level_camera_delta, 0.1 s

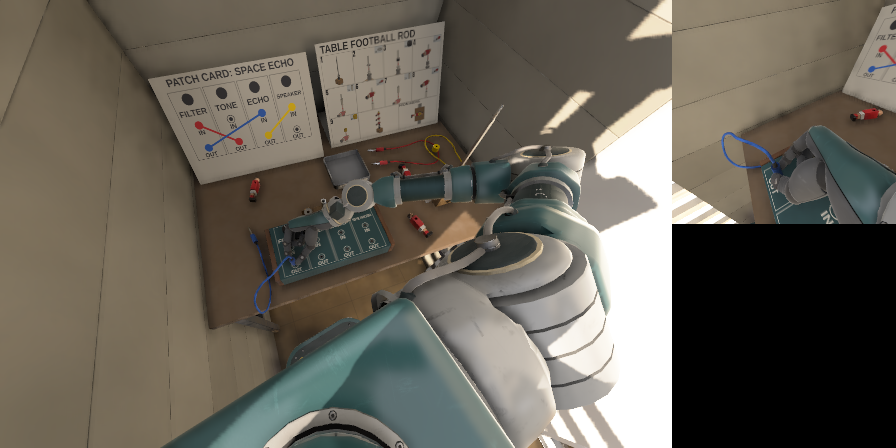R -103 571 198, -29 67 -69, -92 1 39, 1, tips 18 36 124, 16 59 126, 6 45 63, -10 43 56, -22 42 51. Head -30 63. Camera 1398, 0 89 45, 100 0 0

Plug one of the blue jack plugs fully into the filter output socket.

R500508499500500500499t500524490i504476490m500499500r500500500l501499501
